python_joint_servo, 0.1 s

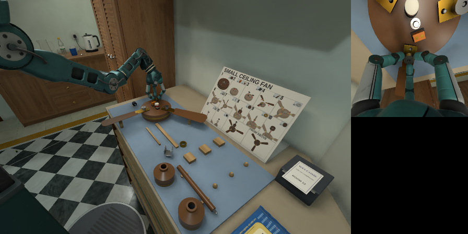R joints -2 47 60 -40 -98 -107, 625 -49 91, 0 1 -100, -18 98 1, 25, tips 0 -22 151, 17 10 151, -18 10 151. Torso joints 701. Base. Camera -99 -572 566, 72 39 -58, 46 -89 -2
arm.servo_j([-0.036, 0.819, 1.054, -0.693, -1.717, -1.873])
arm.gripper.move(0.025)
arm.move_thumb(0.000, -0.022, 0.151)
arm.move_index(0.017, 0.010, 0.151)
arm.move_middle(-0.018, 0.010, 0.151)
torso.move(0.701)
base.move(0.000, 0.000, 0.000)

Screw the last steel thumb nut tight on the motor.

arm.servo_j([-0.008, 0.708, 1.276, -0.533, -1.528, -2.329])
arm.gripper.move(0.027)
arm.move_index(0.018, 0.010, 0.150)
arm.move_middle(-0.018, 0.011, 0.151)
